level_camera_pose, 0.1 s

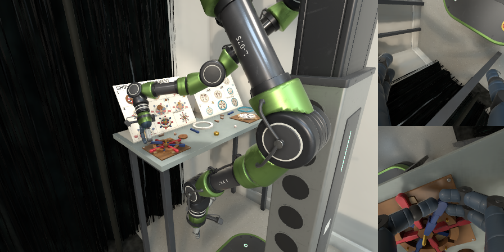R -202 399 858, 2 100 2, -40 -1 92, 5, tips 0 -12 129, 12 6 130, -12 12 132. L 36 607 631, 22 72 66, -41 68 -61, 126, tips 0 75 145, 12 -74 147, -12 -74 147. Base. Camera 1225, -1 35 94, 100 4 0
R450600465502600502460499592005t500500500i500500500m500500500 L509652408522572566459568439126t500500500i500500500m500500500 B500500500

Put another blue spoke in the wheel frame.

R450600465502600503457498590001t500502499m500497498
